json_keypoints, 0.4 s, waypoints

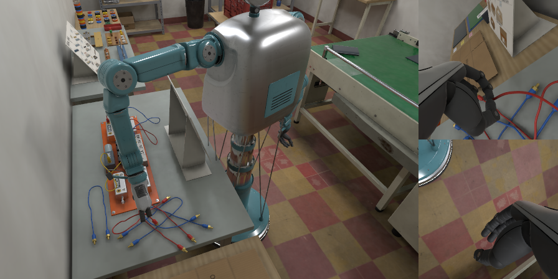R -22 -415 603, -68 -22 -70, 73 -11 -67, 25, tips 15 27 124, 21 67 125, 4 67 126. L -115 612 913, 0 0 -100, 98 -17 0, 0, tips 19 -38 107, 23 -51 108, 7 -45 63. Base. Camera -698 800 1795, 57 -48 -67, -63 -78 2
{"right": {"points": [59.9, -388.8, 687.3, -38.0, -412.9, 618.4, -5.1, -417.8, 588.1], "thumb": [15.1, 26.8, 124.1], "index": [21.1, 66.5, 125.2], "middle": [4.2, 67.2, 125.6]}, "left": {"points": [-114.4, 611.8, 1032.7, -104.9, 610.2, 912.6, -124.6, 613.7, 912.7], "thumb": [19.1, -38.3, 106.5], "index": [22.5, -50.6, 107.8], "middle": [6.7, -44.7, 63.0]}, "base": [0.0, 0.0, 0.000]}

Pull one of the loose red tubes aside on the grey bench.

{"right": {"points": [59.9, -388.5, 687.5, -38.1, -412.6, 618.7, -5.0, -417.6, 588.2], "thumb": [15.2, 26.7, 124.2], "index": [21.0, 66.7, 125.3], "middle": [4.2, 67.4, 125.0]}, "left": {"points": [-114.2, 611.8, 1032.5, -104.6, 610.1, 912.5, -124.5, 613.6, 912.6], "thumb": [18.7, -44.4, 103.3], "index": [21.0, -44.9, 104.0], "middle": [6.7, -44.3, 63.4]}}
